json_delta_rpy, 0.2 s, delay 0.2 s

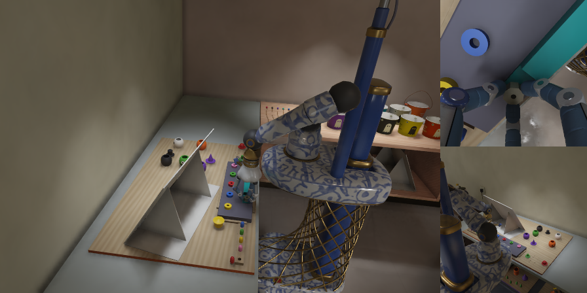R 282 242 56, 0 1 -100, -99 -16 0, 22, tips 0 -19 147, 16 9 146, -17 9 146. Base. Camera 309 1219 787, 8 -88 -47, -99 -12 6

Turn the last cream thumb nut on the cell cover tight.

{"arm": {"position": {"x": 0.2, "y": 0.1, "z": 2.7}, "rotation": {"roll": 0.0, "pitch": 0.0, "yaw": 8.5}, "grip": 0.22, "thumb": {"thumb_x": 0.0, "thumb_y": -4.9, "thumb_z": 0.1}, "index": {"index_x": 4.4, "index_y": 2.8, "index_z": 0.2}, "middle": {"middle_x": -3.0, "middle_y": 1.7, "middle_z": 0.0}}}
